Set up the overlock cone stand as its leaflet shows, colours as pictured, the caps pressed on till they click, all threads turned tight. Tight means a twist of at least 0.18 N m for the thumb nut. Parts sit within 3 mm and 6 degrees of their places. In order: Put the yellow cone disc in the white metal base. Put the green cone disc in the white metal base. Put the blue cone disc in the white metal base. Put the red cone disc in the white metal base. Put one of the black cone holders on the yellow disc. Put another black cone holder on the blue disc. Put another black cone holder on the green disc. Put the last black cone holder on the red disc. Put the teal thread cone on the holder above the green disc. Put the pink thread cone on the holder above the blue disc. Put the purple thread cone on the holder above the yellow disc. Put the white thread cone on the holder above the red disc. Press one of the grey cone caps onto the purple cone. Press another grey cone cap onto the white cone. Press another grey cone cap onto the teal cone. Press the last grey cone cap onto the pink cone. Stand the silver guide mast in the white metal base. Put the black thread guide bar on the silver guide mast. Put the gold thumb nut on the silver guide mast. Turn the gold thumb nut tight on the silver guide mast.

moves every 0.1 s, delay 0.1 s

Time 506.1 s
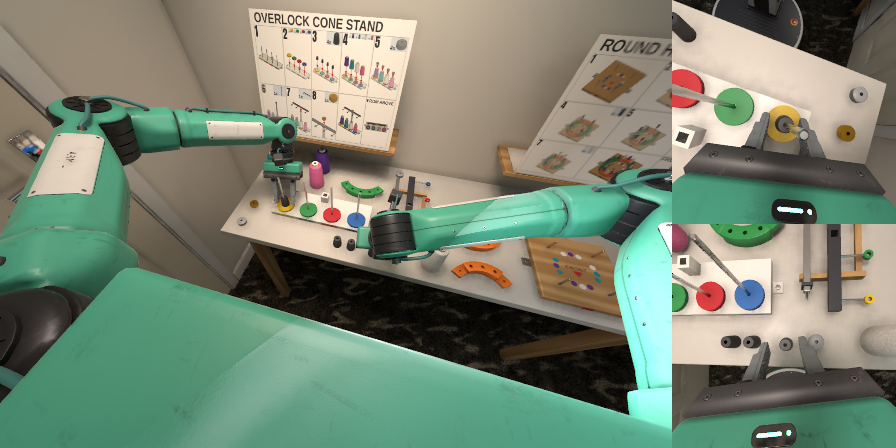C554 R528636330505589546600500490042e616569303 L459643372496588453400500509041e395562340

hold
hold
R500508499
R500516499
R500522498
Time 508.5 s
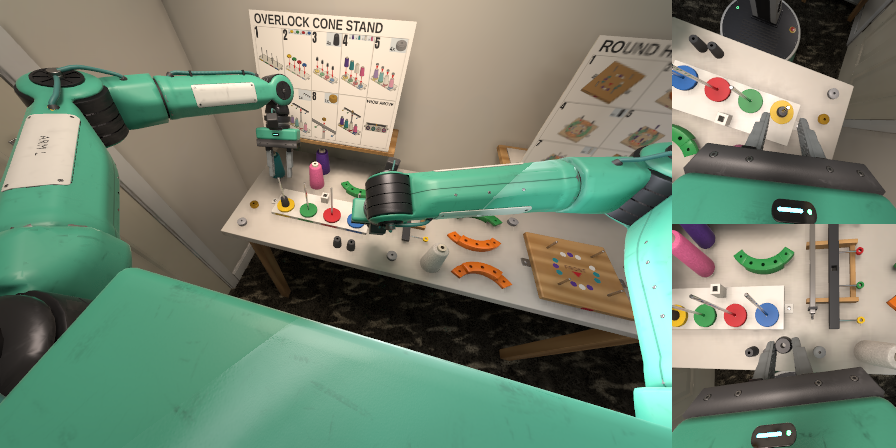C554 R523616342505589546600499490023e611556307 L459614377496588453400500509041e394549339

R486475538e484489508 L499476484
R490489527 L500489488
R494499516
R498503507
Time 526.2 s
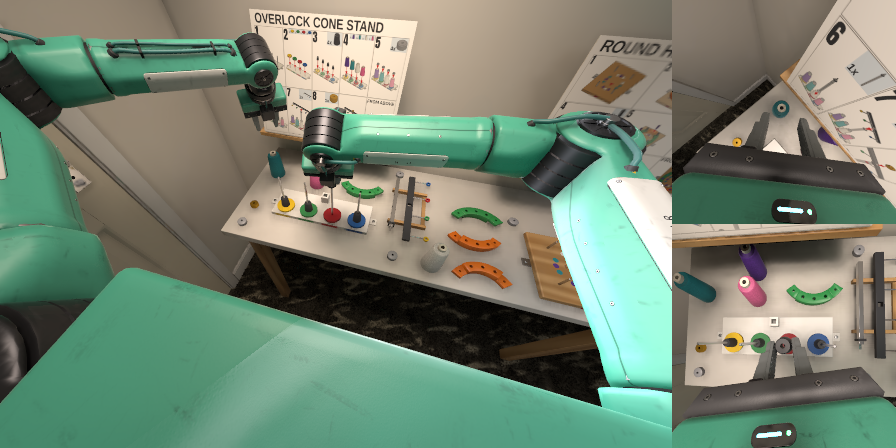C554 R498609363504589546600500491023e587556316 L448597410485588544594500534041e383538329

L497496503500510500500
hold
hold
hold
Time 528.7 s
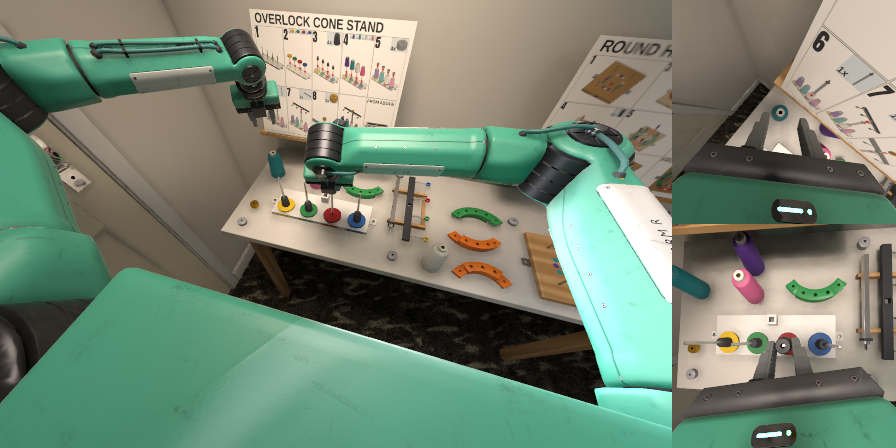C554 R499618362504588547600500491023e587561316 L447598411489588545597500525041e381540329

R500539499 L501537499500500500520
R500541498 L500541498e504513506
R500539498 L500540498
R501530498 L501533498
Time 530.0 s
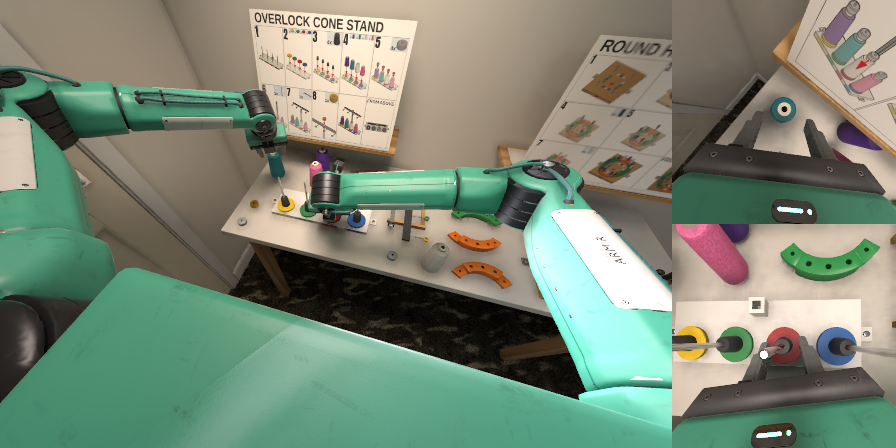C554 R499643362504589546600500491042e585575316 L447624411488588545597500525061e382548331

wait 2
L500504501
L499510504
L499515506
L499516506
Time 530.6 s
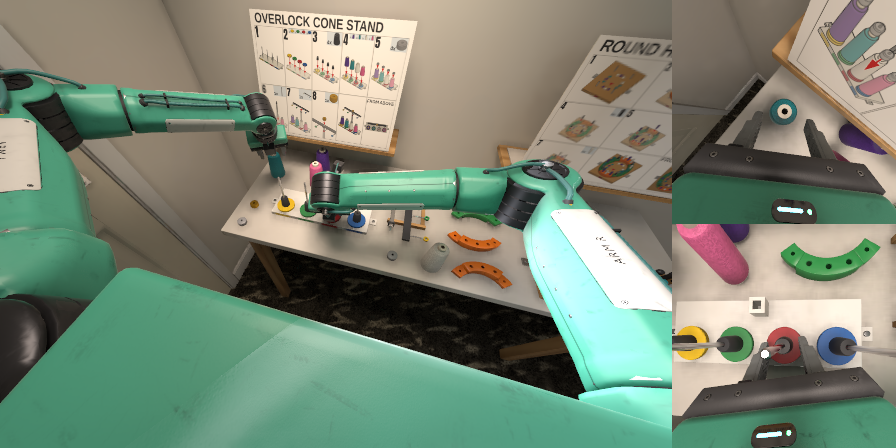C554 R499643362504589546600500491042e585575316 L446628413488589545597500525061e383550333

L499516506
L498514505
L499511503
L500507500501500500460
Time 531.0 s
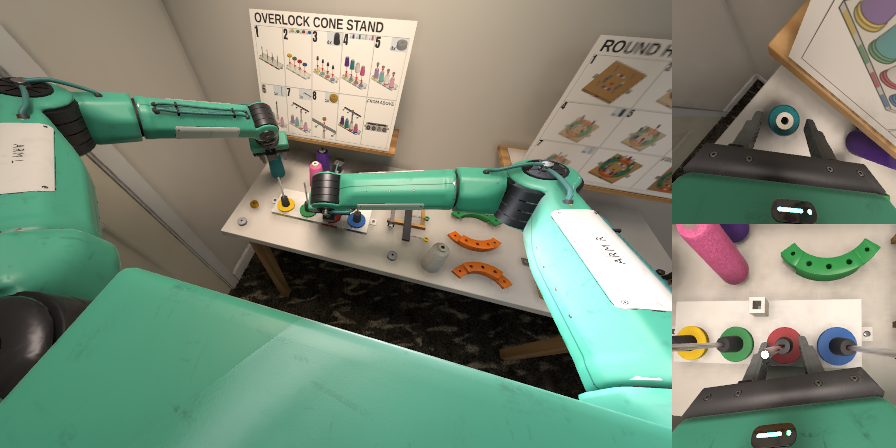C554 R499643362504589546600500491042e585575316 L445634415488589545597500525061e385553334

L500502499501500500460e503499502
L500500499500500500460
L501499499500500500490
L501499499500500500490
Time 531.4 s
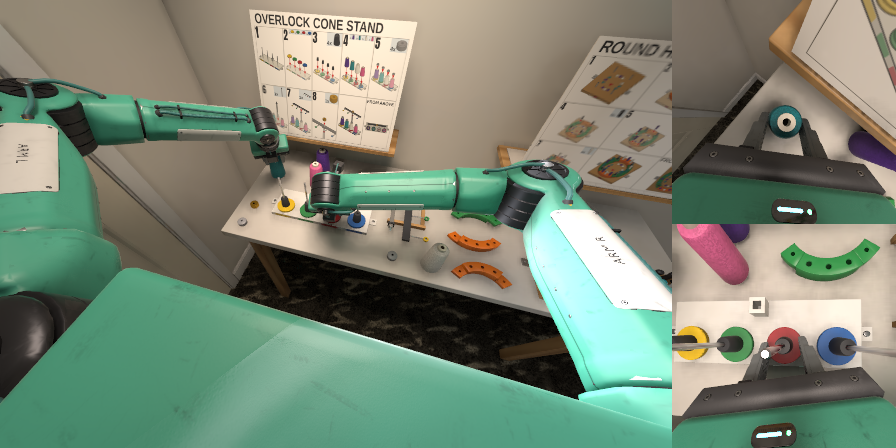C554 R499643362504588546600500491042e584575316 L445635415488588546597500525045e385553334

L501499499500500500490
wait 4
R501491498 L501492497
R501481497e500487502 L502484495
R500470492 L503475491
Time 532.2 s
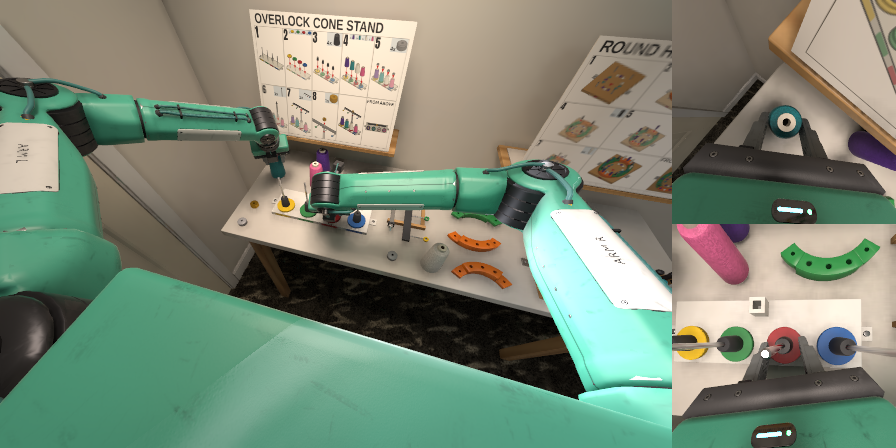C555 R499641362504589546600500491042e585572316 L445634415488588545597500525045e385552333

R500463486500499500500 L504470486
R502454484500494500500 L505464483
R506448488500487500500 L507460479500501501500e494484493
R512449502500475500500 L511455474500502501500e494481492
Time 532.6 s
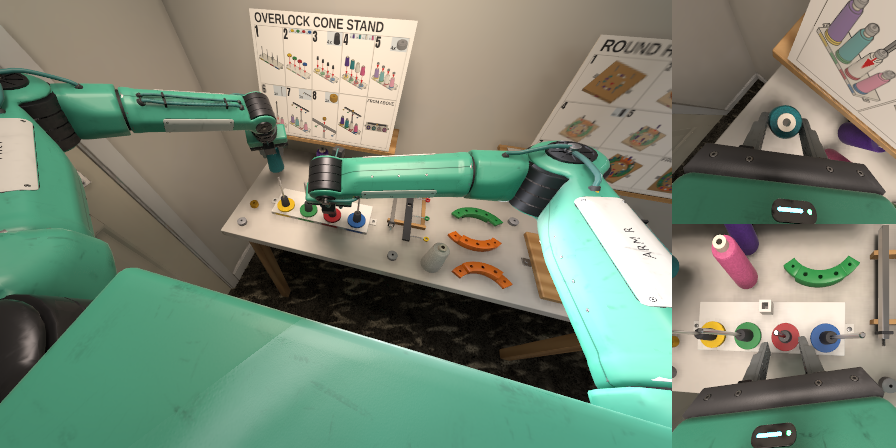C554 R499624357501588547600500497042e590562315 L447621409489588546597499525045e381546330

R517456518500464500500 L515454469500503500500e493482491
R520469531500460500500 L519458466500506500500
R521480538500459501500 L523463464499509500500
R519490538500463501500 L527470461499512500500
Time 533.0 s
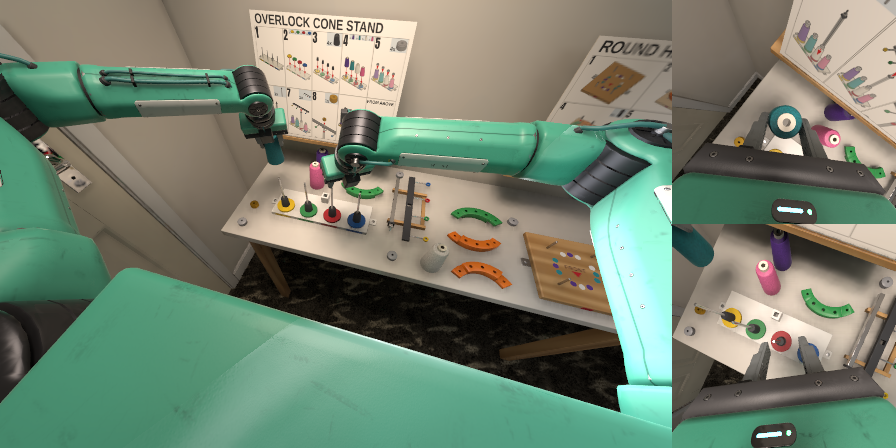C554 R505608366480589541589499546042e605556310 L454604397491588547598500518045e378540326

R517494534501468501500 L532475458500515500500
R513497526501475500500 L536482456500518500500e503490500
R510498518501483500500 L538489456500520500500e507490503
R505499509501491500500 L535494461499519500500
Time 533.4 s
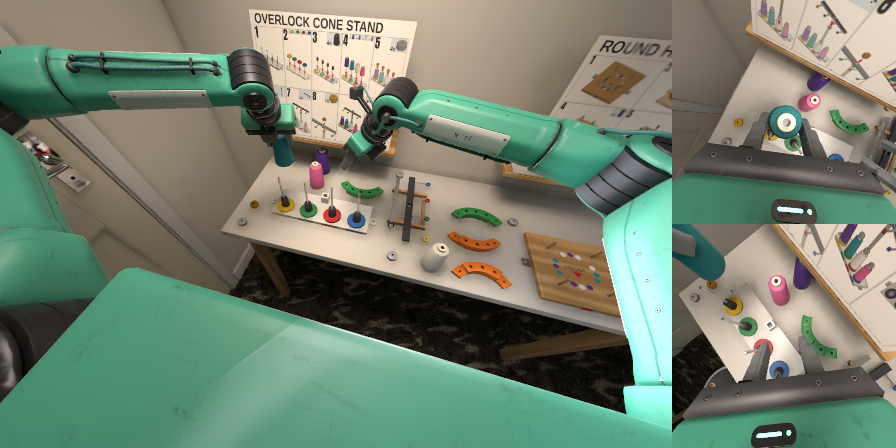C554 R511606379464589529562500578042e607560309 L467594380502588547600500496045e378536325

L529498467499517500500
L521503478500512500500
L512508487500507500500
L506507494
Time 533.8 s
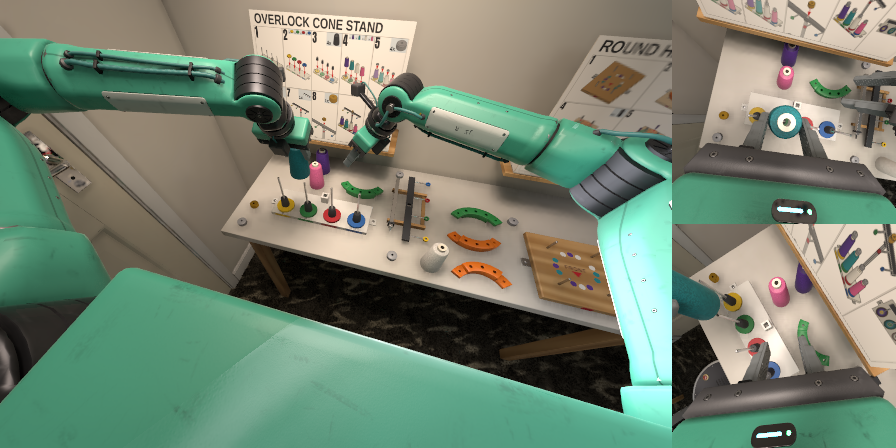C554 R512606381462589527558500581042e607560309 L477595368511588546597500475045e381536328

L502504497
hold
L500500499
L501499499
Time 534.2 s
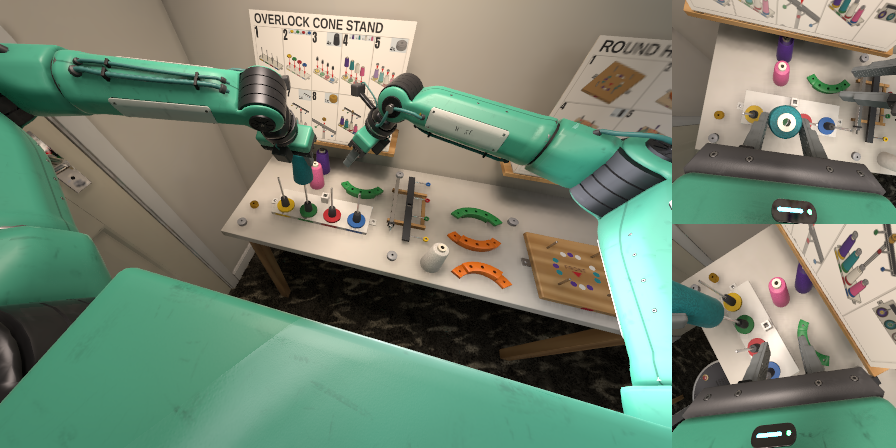C554 R512606381463589527559500581042e607560309 L478597367512588545596500474045e381536328

hold
hold
hold
L500508499
L500518499
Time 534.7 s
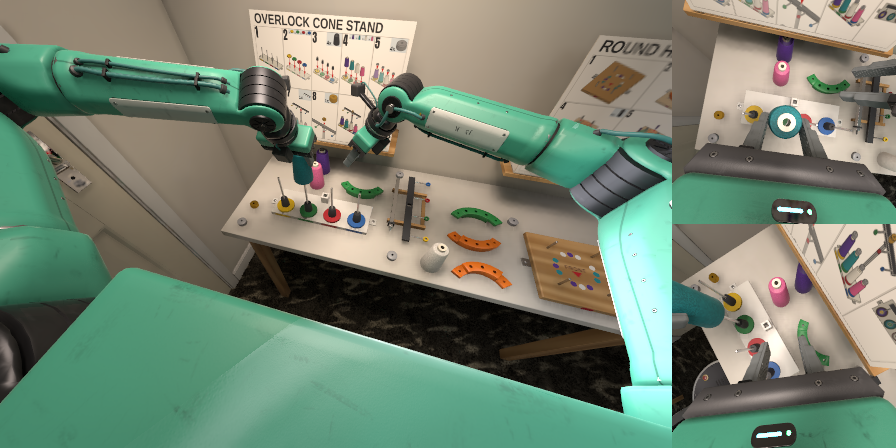C554 R512606381463589527559500581042e607560309 L478598368512588545597500474045e381537328

L501529499
L501534499e504513507
L501538499e506514508
L501538499e505516508
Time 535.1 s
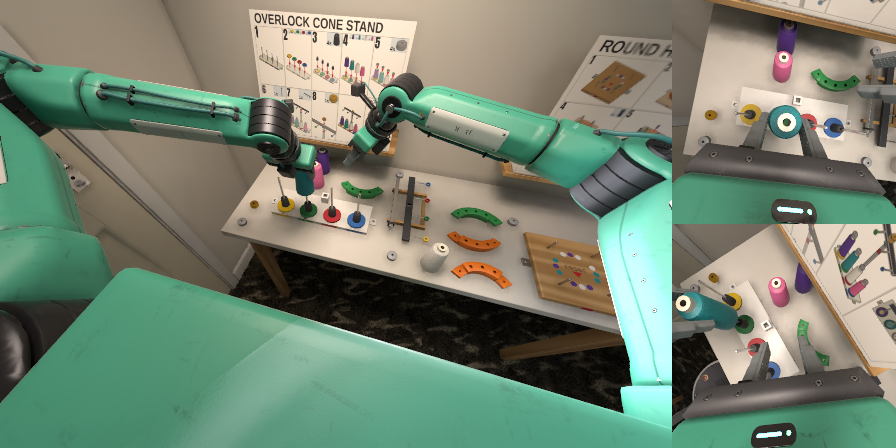C554 R512606381463589527559500581042e607560309 L478612368512588545597500474045e382542331

L501537498e506517508
L501534498e505517507
L500526499e503513505
L500518499e504510504
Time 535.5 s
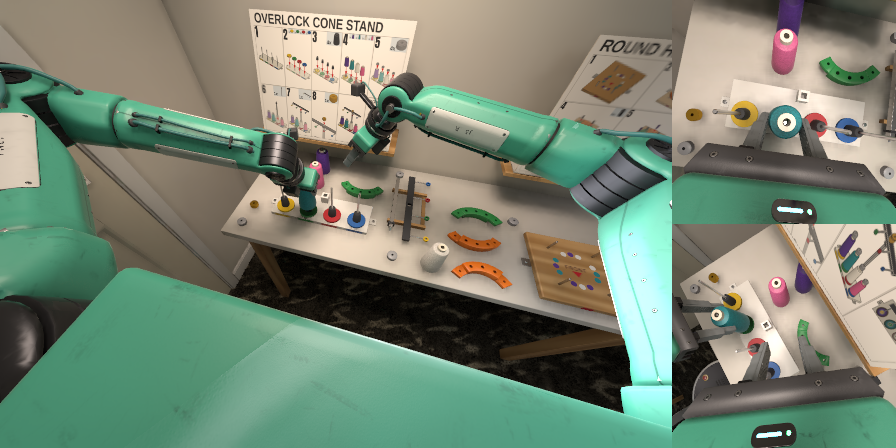C554 R512606381463589527559500581042e607560309 L478627368512588545597500474045e384548333

L500510499e503505503
L501504499500500500517
L501500499
hold
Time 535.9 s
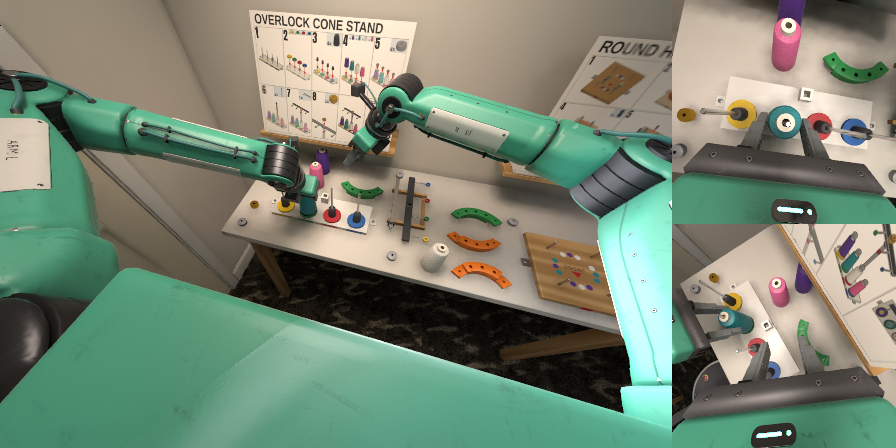C554 R512607381463589527559500581042e607561309 L478630368512588545597500474062e385550334

hold
L501497499
L501491499
R500499499 L499484497
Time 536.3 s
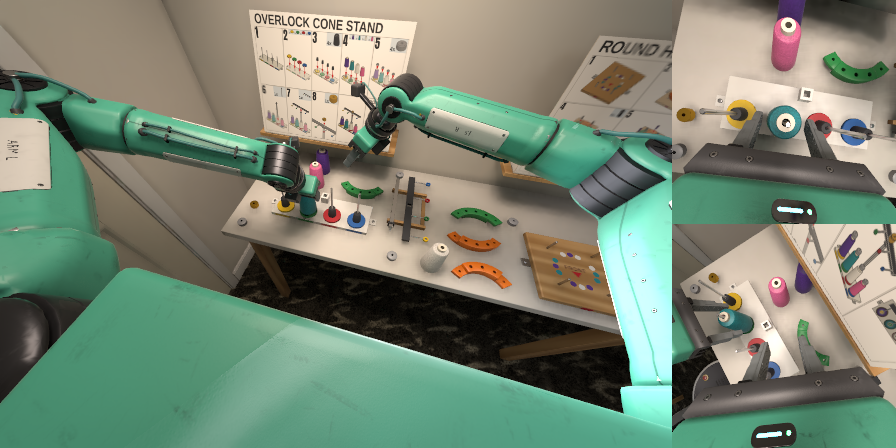C554 R512607381463589527559500581042e607561309 L479629368512588545597500474062e385550334

R494501503500504500500 L493478491
R487504508500509500500 L485474484
R477507515500516500500 L477470478
R470510521500522500520 L473469474
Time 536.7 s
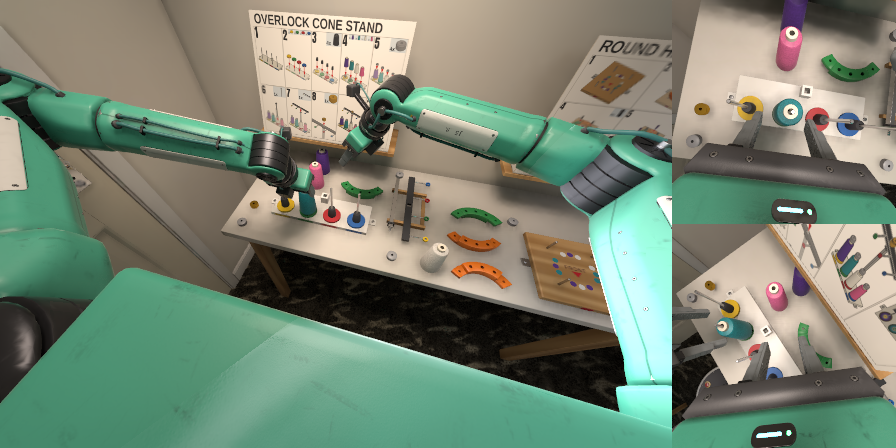C554 R507609385466589532568500573042e600560312 L472619362512588545597500474062e377546327

R461513526500527500500 L475471474
R457515529500531500500 L478475478
R459515528501530500500 L484481484
R466514524501525500500 L489486488
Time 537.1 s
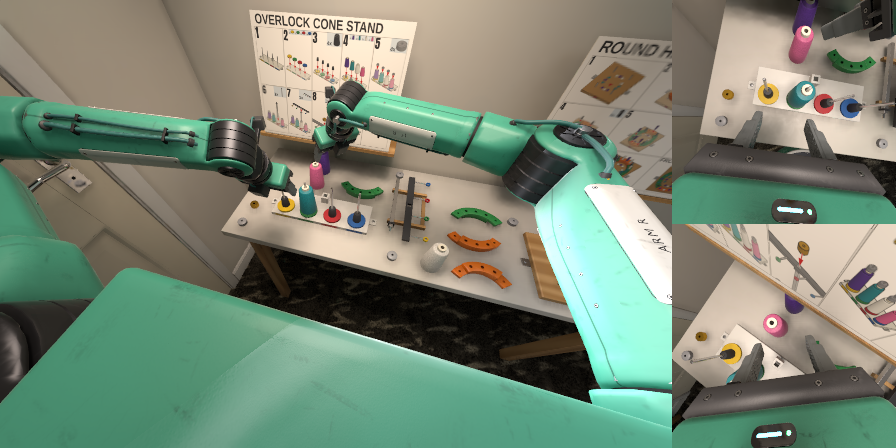C554 R490615397481589542592500540062e576560318 L464609354512588545597500474062e366546316

R479515515501516500500
R491515506501508500500 L500497497
R499509502501503500500
hold
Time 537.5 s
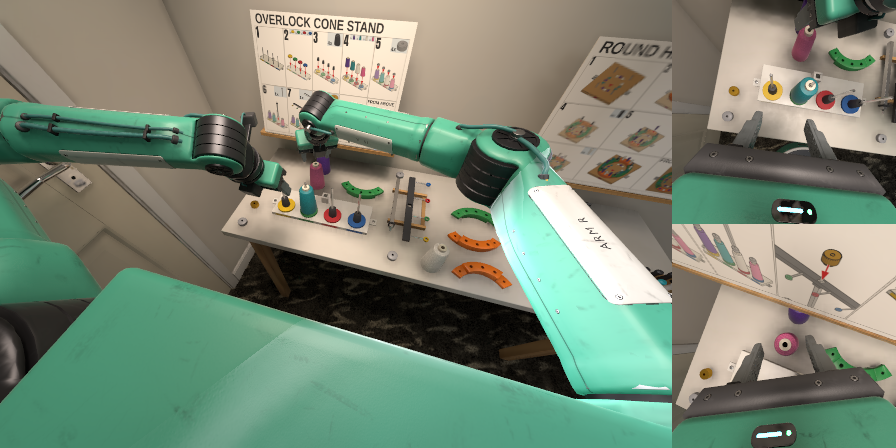C554 R484620401488589545597500525062e564563319 L462607352512588545597500474062e365546314

R500500498
hold
hold
hold
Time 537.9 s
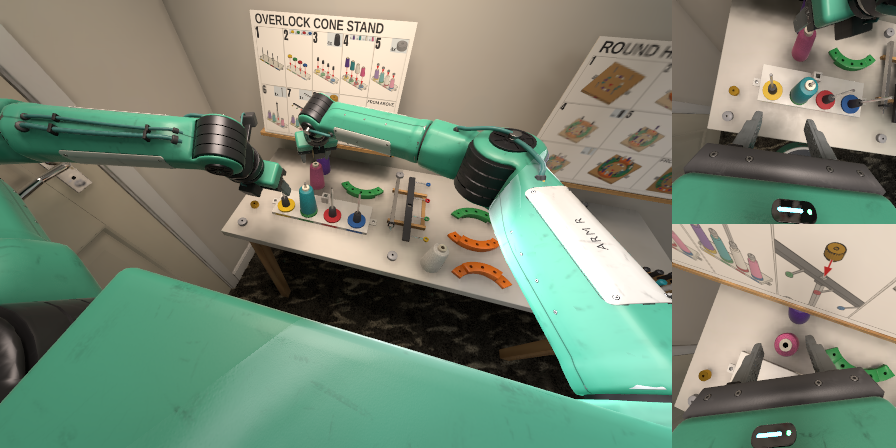C554 R484621401488588545597500525062e564563319 L462607352512588545597500474062e365546314

hold
R501498499
hold
R501498499
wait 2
R501505498
R500512498
R500519498
R500522499
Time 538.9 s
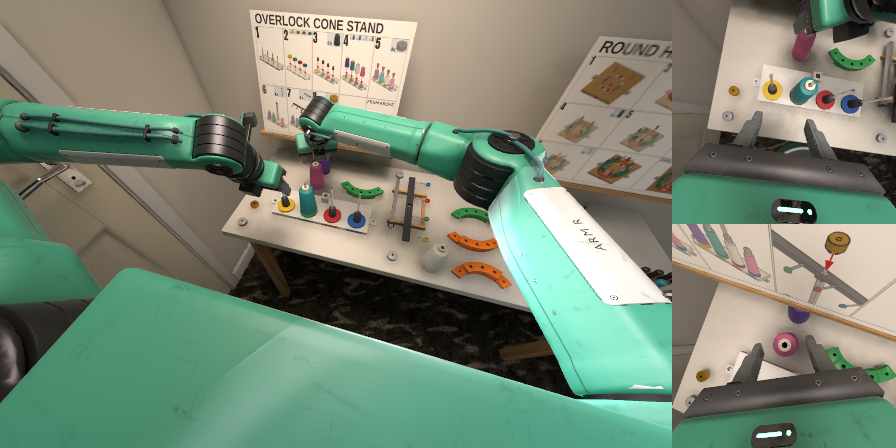C554 R484624401488588545597500525062e564566319 L462607352512588545597500474062e365546314

R500521499
R500517498
R501511498
R501507498500500500460
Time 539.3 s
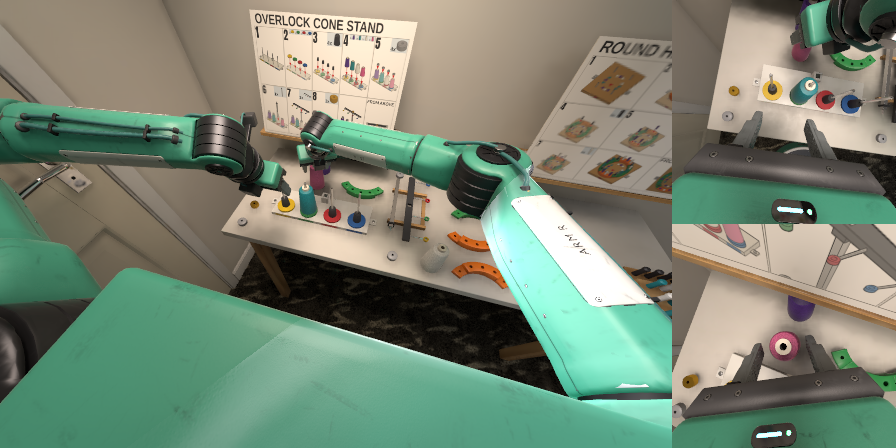C554 R484633401488588545597500525062e563570319 L462607352512588545597500474062e365546314

R501502499500500500460
R500500499500500500460
R500499499500500500490
R500499499500500500490
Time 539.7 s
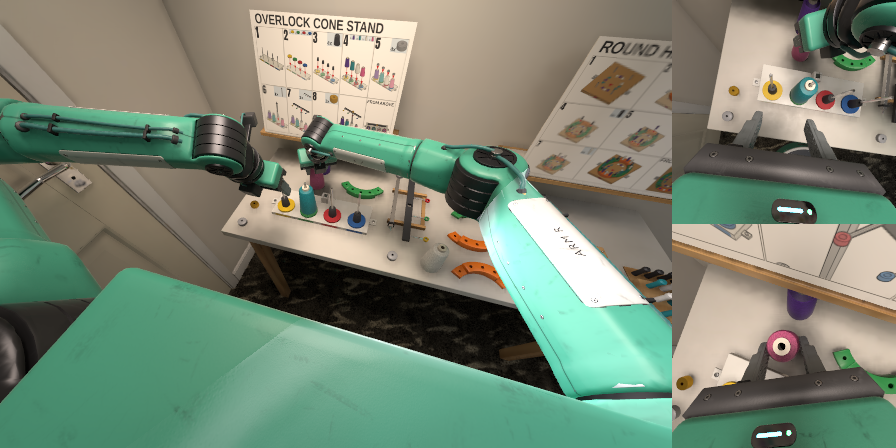C554 R484634401488589545597500525044e563571319 L462607352512588545597500474062e365546314

R500499499500500500490 L500499499
hold
R501499498
hold
hold
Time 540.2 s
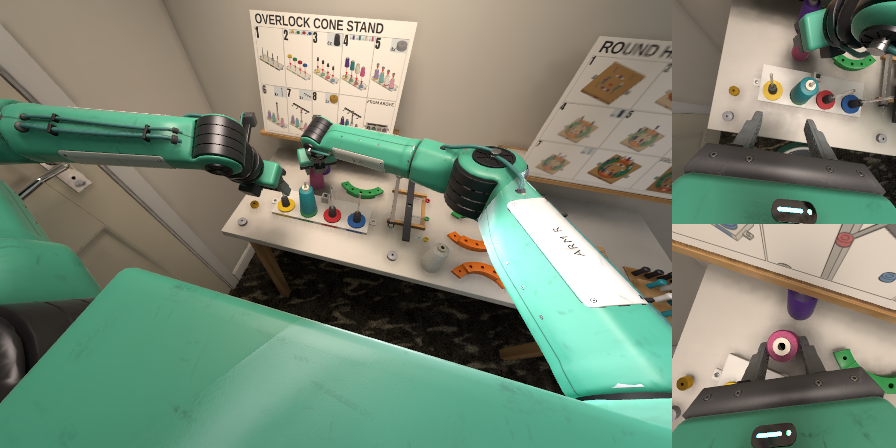C554 R484634401488589545597500525044e563571319 L462607352512588545597500474062e365546314

hold
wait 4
R501491498
R501481496
R503469490
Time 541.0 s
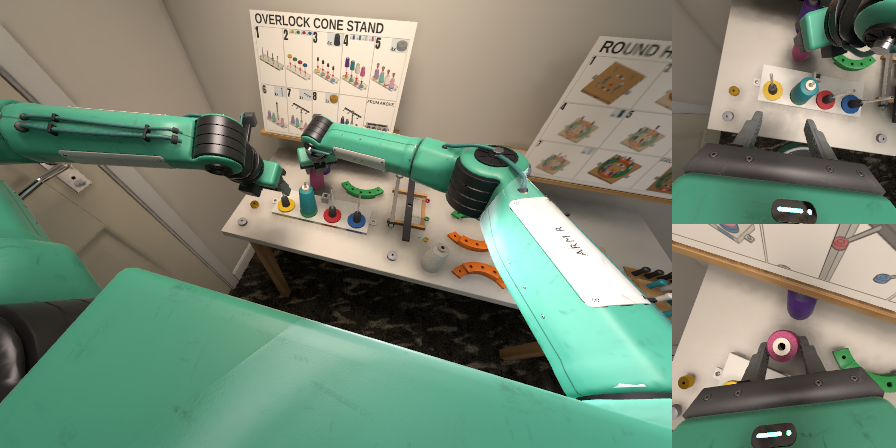C554 R484631400488589545597500525044e564569319 L462607352512588545597500474062e365546314

R507462482
R512455475500499500500
R514453470500498500500
R519453465500496500500
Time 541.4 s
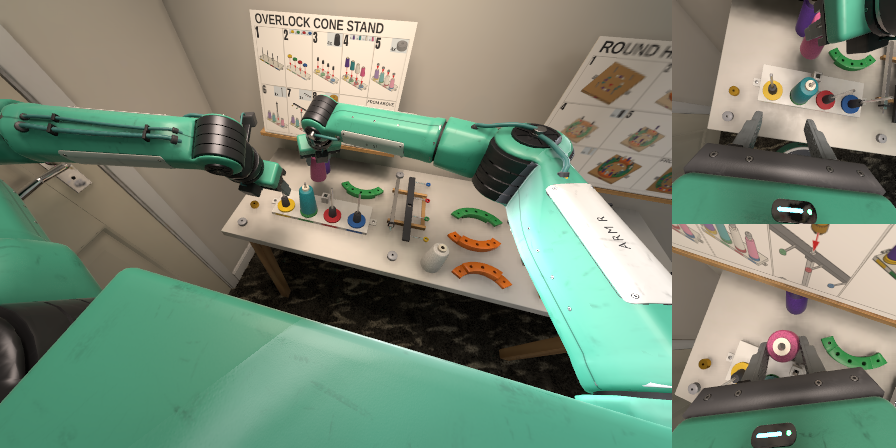C554 R488614391488588545596500526044e574558318 L462607352512588545597500474062e365546314

R523456462500494500500
R529461460499492500500
R533468458499490500500e549480484
R538475457499487500500
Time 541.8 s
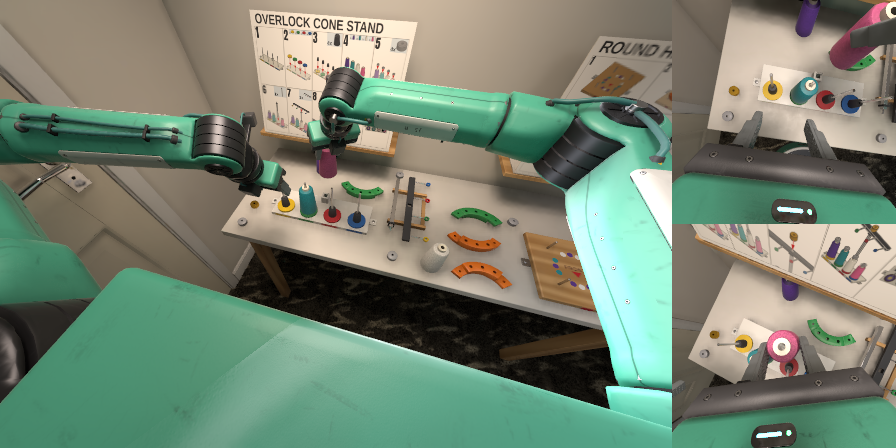C554 R499598375483588544593500537044e594548314 L462607352512588545597500474062e365546314

R540481457499486500500
R538488461499487500500
R533495468500488500500
R522502479500492500500
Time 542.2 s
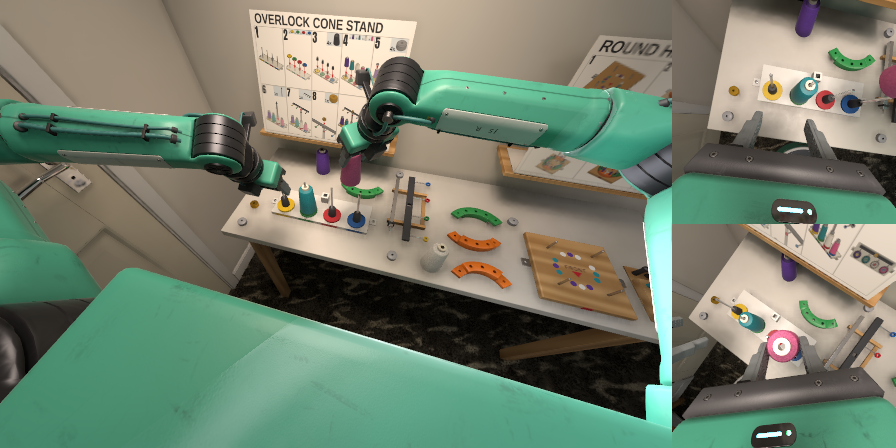C554 R514593360475588540585499553044e614547304 L462607352512588545597500474062e364546314

R513507488499495500500
R505507494
R502504497
R501501498
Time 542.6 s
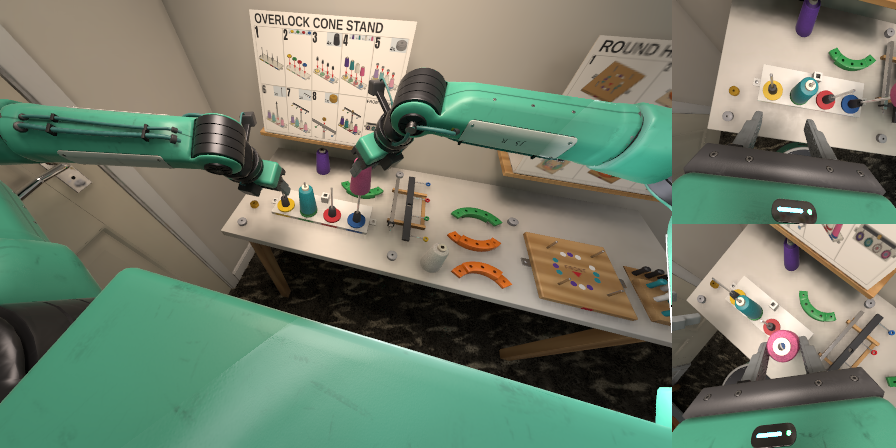C554 R517595357474589538582500557044e618549302 L462607352512588545597500474062e364546314

hold
R501499499
hold
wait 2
R501508499 L504500509501500500500e506495506
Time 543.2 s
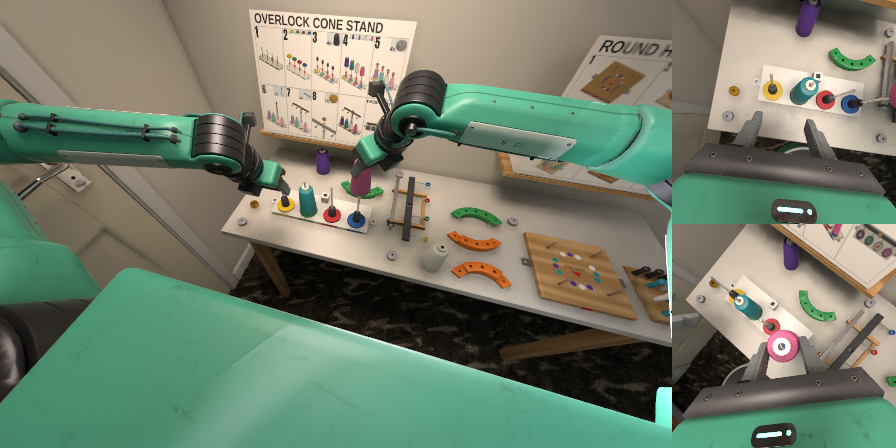C554 R517596357474589538582500557044e618549302 L462607352512588545597500474062e364546314

R501518499 L508501520502500499500
R501529499 L512502529503500499500
R501535499 L513503533505501499500
R501538499e501521501 L513504535508501498500
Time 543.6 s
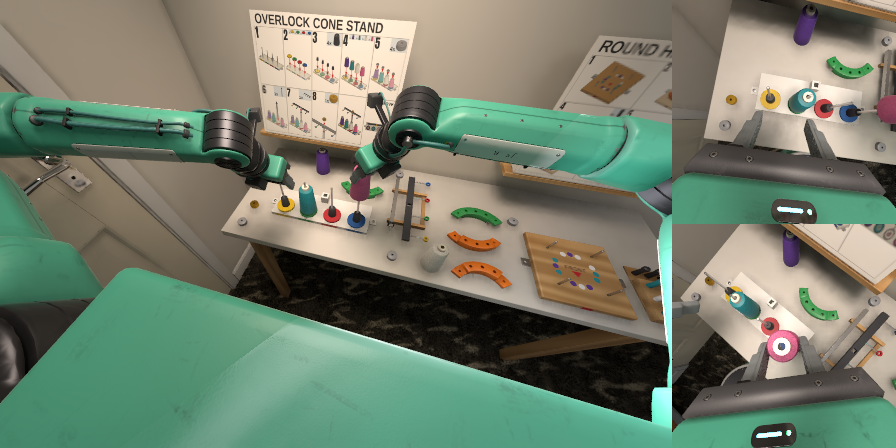C554 R517605357474589538582500557044e618555302 L465608362513587548596500474062e369545319

R501539499e500519501 L513505534511502497500
R501537499 L513507533514501495500e510508511
R501534498 L513511532516500495503
R501526498 L512515530513500496500
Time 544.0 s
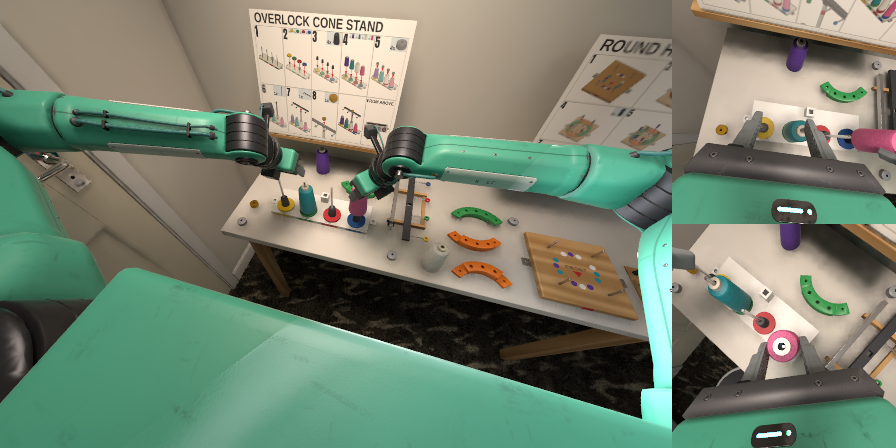C554 R517621357474589538582500557044e618563303 L470610376518577561596500472062e373547324

R501520499 L512520529508501498500
R501510499 L511522528505501498500
R501504499501500500518 L511522528504503498500
L510522528506505498500
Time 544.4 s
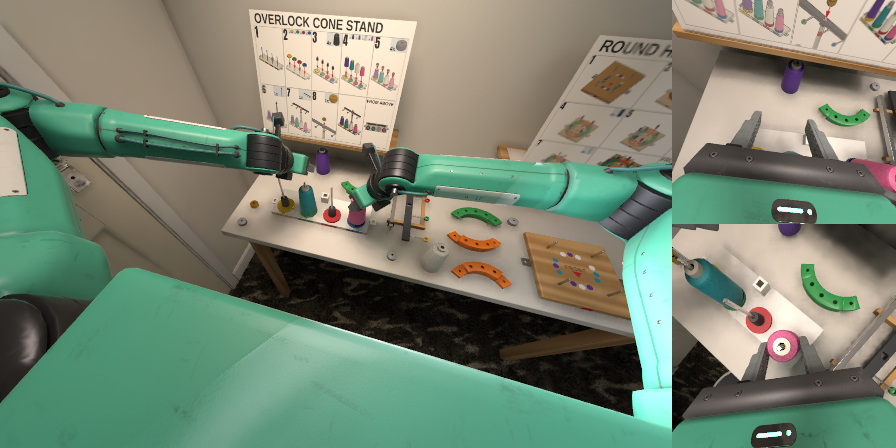C554 R517628357474589538582500557046e617567303 L475620389521570569596500471065e379553329

R500498498 L511520528509508497500
R500490498 L512518528510509496500
R502480497 L512516529509509496500
R511472489 L513513527506506497500e513511510
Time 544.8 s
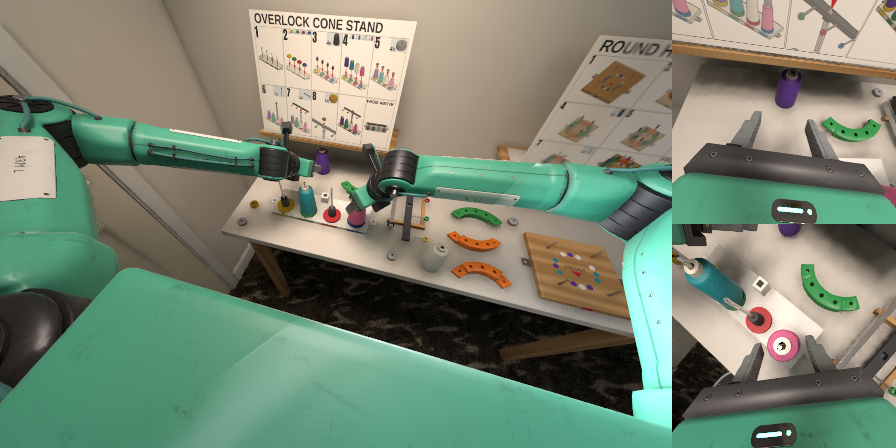C554 R517626357474588539582500557062e618565302 L479628401531561573592500461065e382560332

R522470479 L513510524
R538478470 L512506520501501500500
R550490464e546494460 L509505516
R555498460e548497451 L505503509
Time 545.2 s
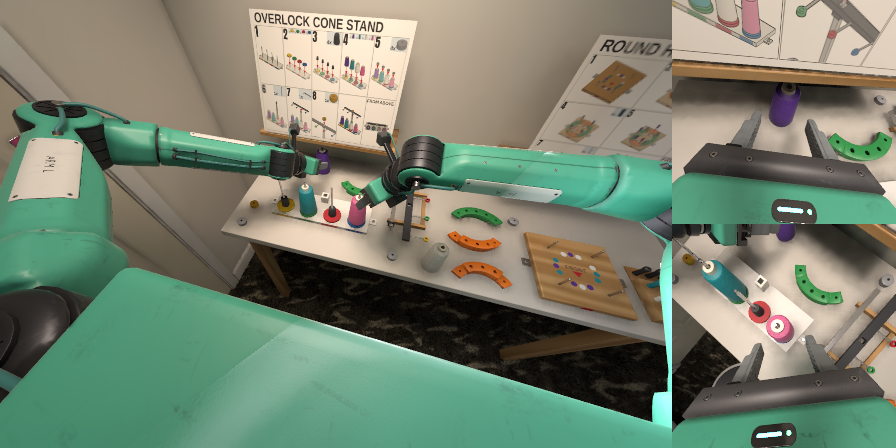C554 R529616348474588539582499557062e632560291 L484632412535557574590500457065e388562337

R556500460e548499444
R557500460e545501438
R556500461e540499433
R551501464
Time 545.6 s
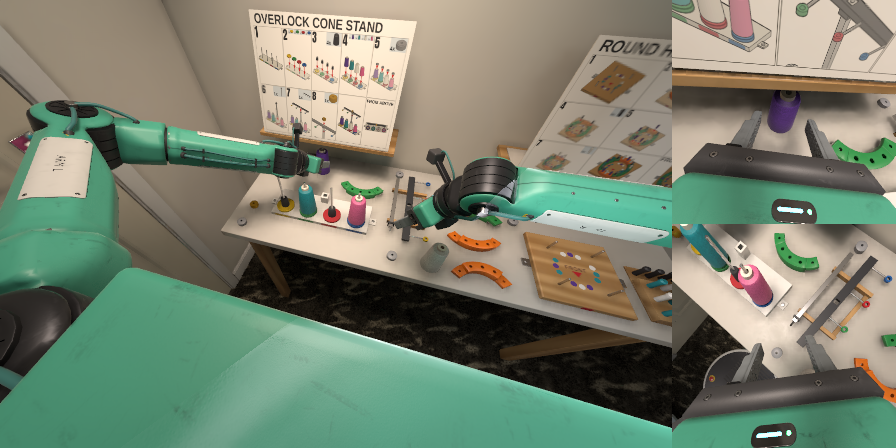C554 R552616332474588539582499557062e651559266 L485634413535557574590500457065e389562337

R543502469
R528508480
R514513490
R504511496
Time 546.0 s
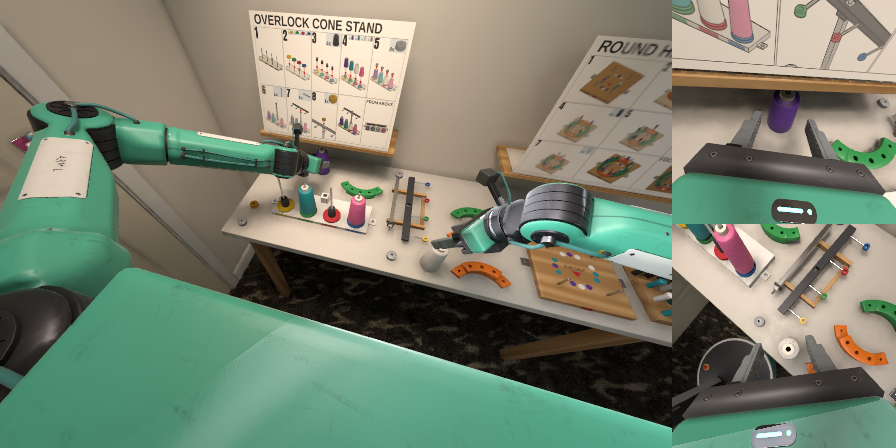C554 R567619322473588539582500557062e658561249 L485633414535557574590500457065e389562338

hold
hold
R500498499500501500500
R500499499
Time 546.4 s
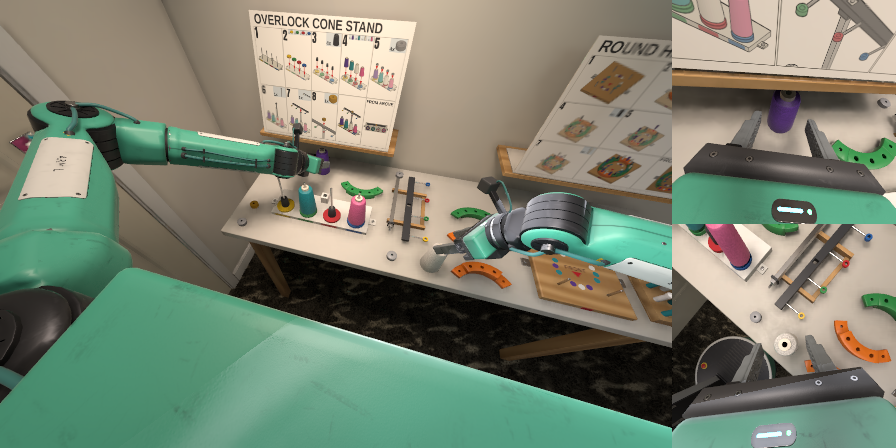C554 R568621321474588539582500557062e658562248 L485634414535557574590500457065e389562337

hold
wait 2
R499499500 L499499500
hold
R499499500
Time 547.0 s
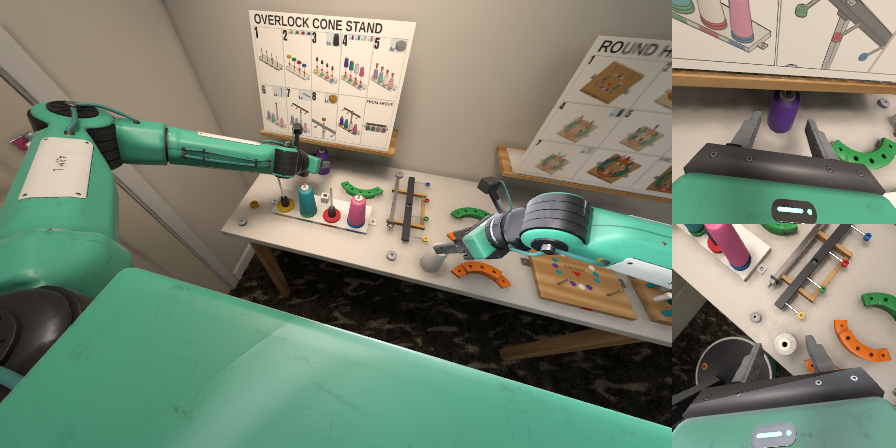C554 R568621321474588539583500556062e658562248 L485634414535557574590500457065e389562338

hold
hold
hold
L504502506
L508505513
